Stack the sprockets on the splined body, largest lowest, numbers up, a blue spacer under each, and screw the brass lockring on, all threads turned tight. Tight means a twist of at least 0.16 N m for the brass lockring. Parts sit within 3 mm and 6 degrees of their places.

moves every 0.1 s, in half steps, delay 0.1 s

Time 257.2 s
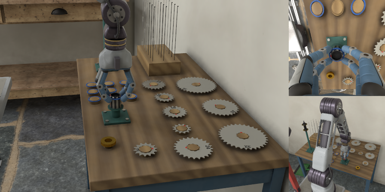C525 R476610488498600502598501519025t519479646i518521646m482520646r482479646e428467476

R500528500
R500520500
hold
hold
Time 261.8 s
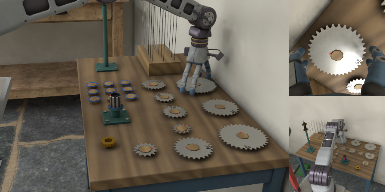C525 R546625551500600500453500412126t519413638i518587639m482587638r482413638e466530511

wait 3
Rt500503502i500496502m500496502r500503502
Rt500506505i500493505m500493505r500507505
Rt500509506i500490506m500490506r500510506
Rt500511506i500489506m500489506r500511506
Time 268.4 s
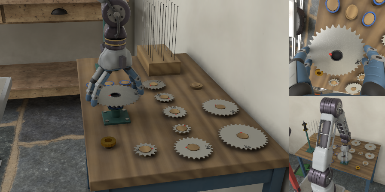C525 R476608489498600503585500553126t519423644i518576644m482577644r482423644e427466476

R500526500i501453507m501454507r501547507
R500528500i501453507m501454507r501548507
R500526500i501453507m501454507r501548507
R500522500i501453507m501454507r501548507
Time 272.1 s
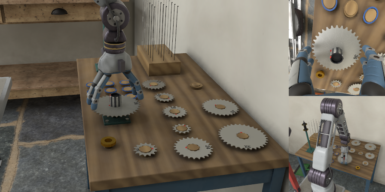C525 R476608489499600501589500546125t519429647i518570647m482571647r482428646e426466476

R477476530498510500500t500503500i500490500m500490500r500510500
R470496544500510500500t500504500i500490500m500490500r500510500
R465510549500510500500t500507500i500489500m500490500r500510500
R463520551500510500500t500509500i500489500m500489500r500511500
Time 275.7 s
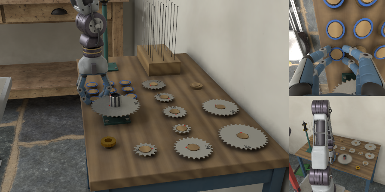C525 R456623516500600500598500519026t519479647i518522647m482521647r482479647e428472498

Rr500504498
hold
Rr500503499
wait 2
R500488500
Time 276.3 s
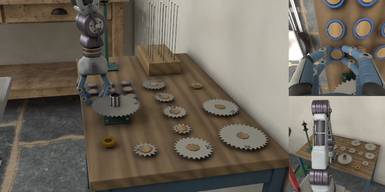C525 R456623516500600500598500519026t519479647i518521647m482520646r482480646e428472498

R500474500
R506456491502500500500
R516446478504500503500
R534438453506500503500
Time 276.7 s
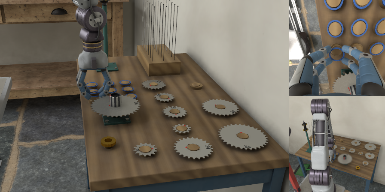C525 R458615514500600501598500519026t519479647i518521647m482520646r482480646e423467493

R553438430506500501500
R564440411506500501500
R565446406506500503500
R561464413508500503500
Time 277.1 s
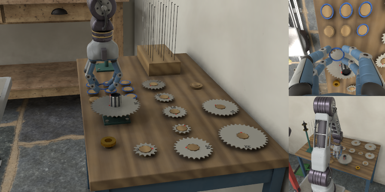C525 R469603498498600506598501519026t519479647i518521647m482520646r482480646e420463478

R551486428508500501500
R530514456
R513528484502500500500
R502524498
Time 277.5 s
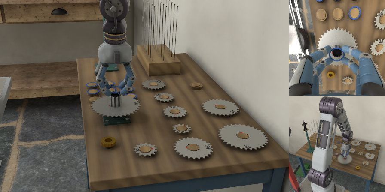C525 R476604488497599510598501519026t519479647i518521647m482520646r482480646e424464473

hold
hold
hold
hold
R498502500502500498500
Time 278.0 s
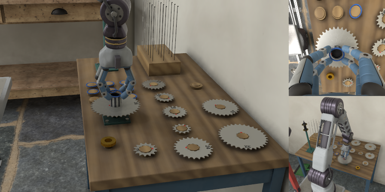C525 R476605488497599510598501519026t519479647i518521647m482520646r482480646e425465473

R498506500
R500506500m500498500
hold
R500502502
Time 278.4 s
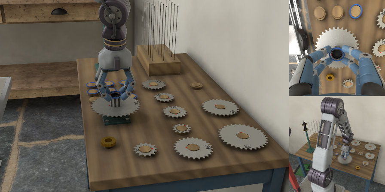C525 R476606488498599512598500519026t519479646i518521647m482521646r482480646e426465473

R497502504
R499502504496500499500
R502500502492500497500
R502502502490500496500
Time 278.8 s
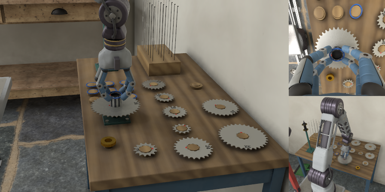C525 R476606489499600509598500519024t519480646i518520646m482521646r482479647e426465474

R500502500492500499500
R500502500494500499500
hold
hold
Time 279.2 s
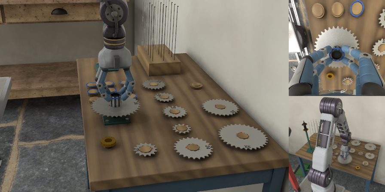C525 R476606489500600505598499519024t519480646i518520646m482521646r482479647e426465475

hold
hold
R500510500496500499500
R500522502492500501500
R500530502
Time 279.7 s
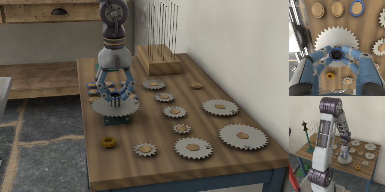C525 R476607488500600504598499519024t519480646i518520646m482521646r482479647e426465475

R500526500
R500516500
hold
R500500500
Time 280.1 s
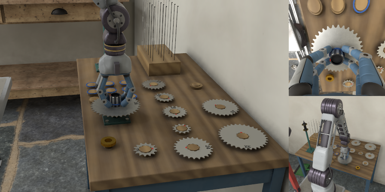C525 R476612489499600501598500519024t519480646i518520646m482521646r482479647e430468477

hold
hold
hold
Rt500501499i500498499m500498499r500502499
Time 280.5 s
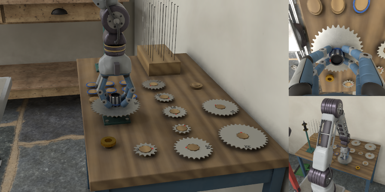C525 R476612489499600501598500519024t519480646i518520646m482521646r482479647e430468477

Rt500499500i500499500m500499500r500501500
Ri500501500m500501500r500499500
hold
Rt500499500i500501500m500502500r500499500
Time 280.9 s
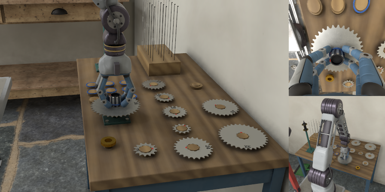C525 R476612489499600501598500519027t519478646i518522647m482522646r482478647e430468477

Ri500501500m500502500r500498500
Rt500495500i500505500m500505500r500495500
Rt500493500i500507500m500506500r500493500
hold
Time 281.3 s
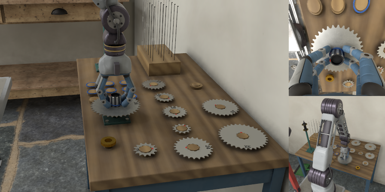C525 R476612489499600501598500519034t519475646i518525647m482525646r482475647e430468477

Rm500503500
hold
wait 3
R500494500t499496500i500503500m500504500r500497500
R503488496t499493500i500507500m500507500r500493500
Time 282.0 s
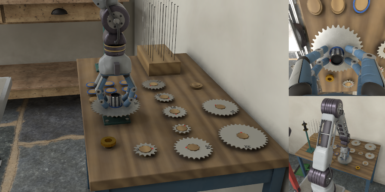C525 R476612489499600501598500519043t519470646i518530647m482529646r482470647e430468477

R508486489t500490500i500510500m500510500r500490500
R514490480t500490500i500511500m500511500r500489500
R517494470t500489500i500512500m500512500r500488500
R520496465t500489500i500512500m500512500r500488500
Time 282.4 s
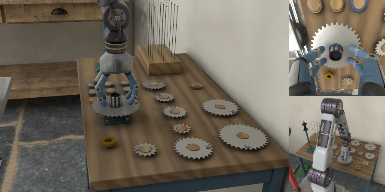C525 R478610486500600501598500519065t518459646i518540647m482540647r482460647e429467475

R525498460t500489500i500512500m500512500r500488500
R528500454t500489500i500512500m500512500r500488500
R531500450t500489500i500511500m500512500r500489500
R535500451t500489500i500511500m500511500r500489500
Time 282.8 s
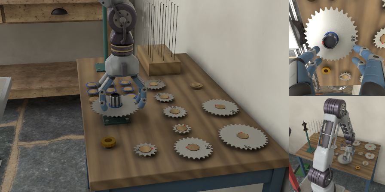C525 R483609477499600501598500519094t518445647i518555647m482555647r482445647e432468470

R542500456t500490500i500511499m500511499r500489499
R549502464t500488500i500511500m500511500r500489500
R553500473t500491500i500511499m500511499r500489499
R558500481498504500500t500490497i500511497m500511497r500489497
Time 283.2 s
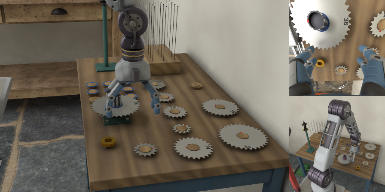C525 R492609469499600501598501519124t518430647i518570647m482570647r482430647e437472466

R561500488498526498500t500492497i500508497r500492497
R562502492498552498500m500505498r500495498
R562500492500578500500t500498499
R562500494500596500500
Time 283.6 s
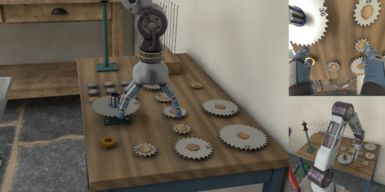C525 R505609466500600501600500495126t518420644i518579644m482579644r482421644e443477465

R562500494500606500500
R561500496498608500500
R562500494498608500500
R562500494498608500500
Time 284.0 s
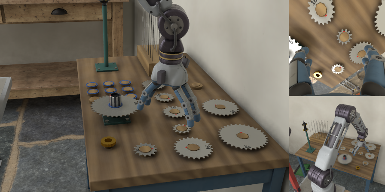C525 R517609465500600500570500429126t518421644i518579644m482579644r482421644e449482464

R562502494500608500500
R561502496500604500500
R562500494500590500500
R564500495498572500500
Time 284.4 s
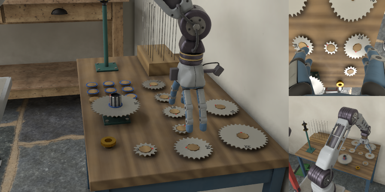C525 R530609464499600500504500400126t518421644i518579644m482579644r482421644e456490464

R562500494498542498500
R561500496500516498500
R562500494
R564502495
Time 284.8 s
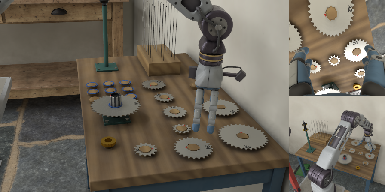C525 R541609463500600500478500402126t518421644i518579644m482579644r482421644e461496463

R562502494
R562502494
R560504494
R558506494
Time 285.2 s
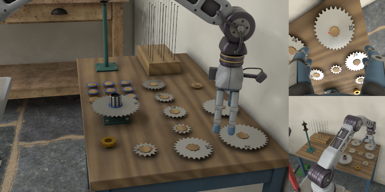C525 R555609462500600500478500402126t518421644i518579644m482579644r482421644e470511463

R550512494
R541520497
R527526498
R514528498
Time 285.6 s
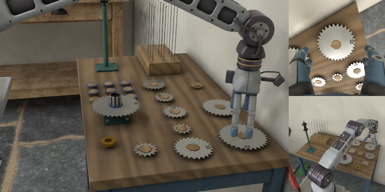C525 R564612461500600500479500402126t518421644i518579644m482579644r482421644e474521462

R506526499
R502524500
R500516500
R500512500
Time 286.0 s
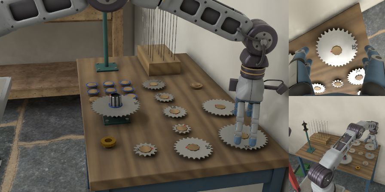C525 R566617460500600500479500402126t518421644i518579644m482579644r482421644e476526462

hold
hold
hold
hold
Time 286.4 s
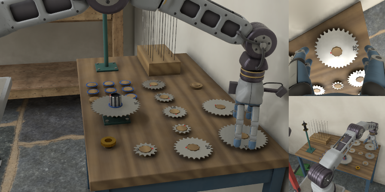C525 R566619460500600500479500402126t518421644i518579644m482579644r482421644e476527462

hold
R500512500
R500522500
R500528500
R500520500
R500514500
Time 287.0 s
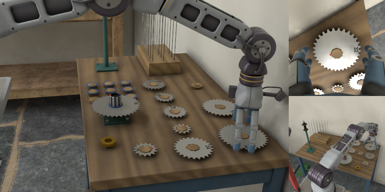C525 R566623460500600500479500402126t518421644i518579644m482579644r482421644e477529462

hold
hold
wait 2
Rt500505503i500496502m500496502r500504502
Rt500508503i500492503m500493503r500508503
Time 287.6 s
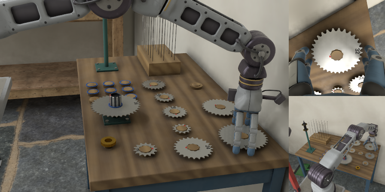C525 R566624460500600500479500402126t518421644i518579644m482579644r482421644e477530462

Rt500510502i500489502m500490502r500511502
Rt500509500i500489501m500489501r500511501
Rt500504500m500490500r500510500
Rt500494500i500495502m500496502r500504502
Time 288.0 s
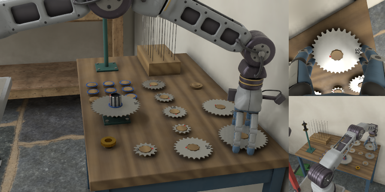C525 R566624460500600500479500402124t518430645i518570645m482570646r482431646e477530462

Rt500499502i500488504m500489504r500511504
Rt500506503i500481505m500483505r500519505
Rt500509503i500479505m500480505r500522505
Ri500480504m500481504
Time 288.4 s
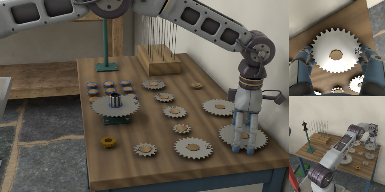C525 R566624460500600500479500402124t518428647i518568647m482567648r482430646e477530462

hold
Rm500482503
hold
R500494502
R500482502
R489468504500492500500
R470460511500478500500
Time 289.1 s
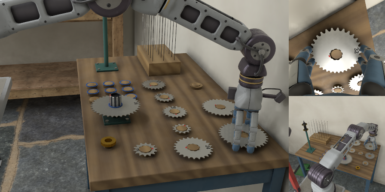C525 R565621461500600500480500402123t519428647i518567647m482566648r482429646e476527462

R438462518500462498500
R408466527501448496500
R387466533501442496500
R378468538500440498500
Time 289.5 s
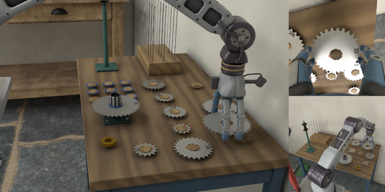C525 R552615465502600501508500400123t519428647i518567647m482566648r482429646e469510464

R372470539500438498500
R372472537502438498500
R372470537502438500500
R374472537502440500500
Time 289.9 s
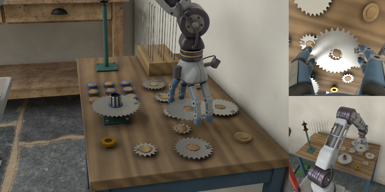C525 R523608474504600503554500416123t519428647i518567647m482566648r482429646e450483468

R374470539502440500500
R374472539502438500500
R374470537502438500500
R374472537504440501500
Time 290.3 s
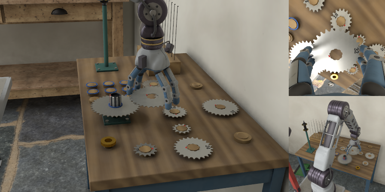C525 R497602482504600505585500447123t519428647i518567647m482566648r482429646e433469471

R385484533504440501500
R406502529504438501500
R438520520504444503500i500482503m500484503r500523504
R470530509504454503500
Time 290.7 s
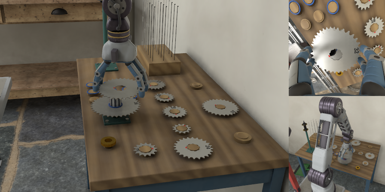C525 R479601487501600508598500482123t519428647i518567647m482566648r482429646e423463472

R491528503502468500500
R500514500
R502502500500496500500
hold
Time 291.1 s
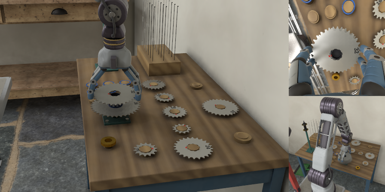C525 R477606488500600509600500501123t519428647i518567647m482566648r482430646e425465473

hold
hold
R500502498502500500500
R499504496
R501504496
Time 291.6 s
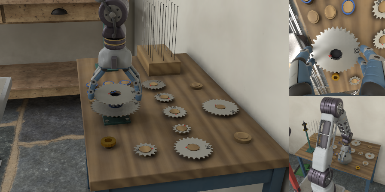C525 R477606488499600510600501501123t519428647i518567647m482566648r482430646e425465473

R502502500
R502502502
R497500504
R499500504496500499500
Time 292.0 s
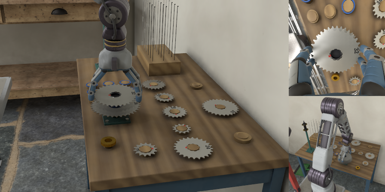C525 R477607488499600510600501501123t519428647i518567647m482566648r482429646e426465473

R501500504494500499500
R502500502492500501500t499508502r501524505
R500500500490500500500
hold
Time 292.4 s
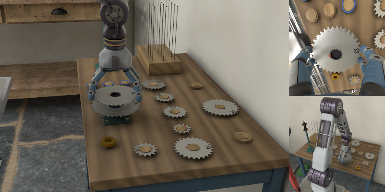C525 R477607488499600504600501501123t518428647i518567647m482566648r482429646e426465475

R500500500
hold
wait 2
R500508500498500500500
R500518500496500499500
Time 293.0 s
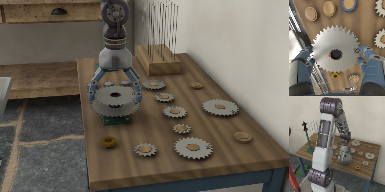C525 R477607488500600503600500501123t518428647i518567647m482566648r482429646e426466475

R500524500
R498522500498500500500
R498514500
hold
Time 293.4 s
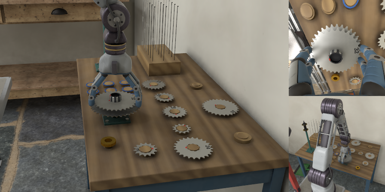C525 R477612488500600501600500500123t518428647i518567647m482566648r482430646e430468477

R500500500
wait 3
Rt500504501i500491502m500492502r500512503
Rt500499500i500500501m500500501r500500501
Ri500501500m500501500r500499500
hold
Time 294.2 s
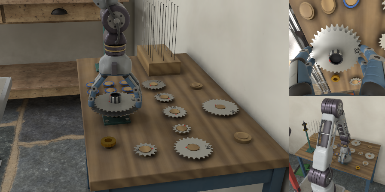C525 R477612488500600501600500500126t518427646i518569647m482568648r482428646e430468477

Rt500499500i500501500m500501500r500499500
Rt500497499i500506499m500506499r500496499
Rt500495497i500509497m500509497r500494498
Rt500496498i500507498m500508497r500495498
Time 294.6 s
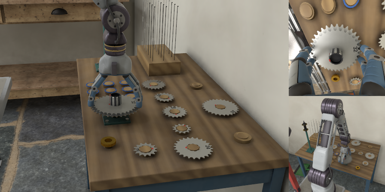C525 R477612488500600501600500500126t518425646i518573646m482571647r482426646e430468477

Rt500498499
hold
hold
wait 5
R501492504t500508503i500494502m500497502r500502502
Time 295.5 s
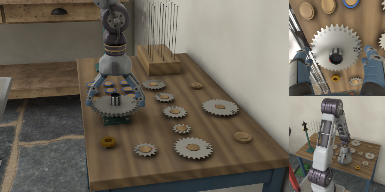C525 R477612488500600501600500500126t518422644i518578645m482578645r482422644e430468477

R503486509500496500500t500512502i500491502m500494502r500506502
R506486523500494500500t500514502i500488502m500491502r500509502
R512492539500494500500t500507500i500490500m500489501r500511501
R515498553500494500500t500503500i500490500m500489500r500511500
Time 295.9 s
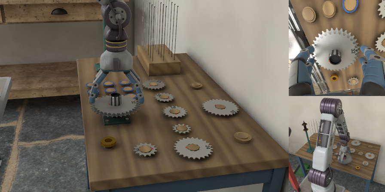C525 R478609492500600501600500504113t518436647i518565647m482568647r482431647e429467479

R518500562500492500500t500504500i500490500m500489500r500510500
R519502568500492500500t500506500i500490500m500490500r500510500
R522504575500492500500t500507500i500489500m500490500r500510500
R521506577500492500500t500507500i500489500m500489500r500511500
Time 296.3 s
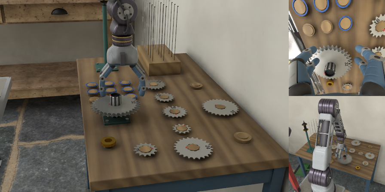C525 R481610504500600501600500508097t518441647i518555647m482556647r482443647e430469484

R522508575500492500500t500507500i500489500m500489500r500512500
R519512568500494500500t500507500i500489500m500489500r500512500
R517518558500494500500t500508500i500488500m500489500r500512500
R512524539500492500500t500508500i500488500m500488500r500511500
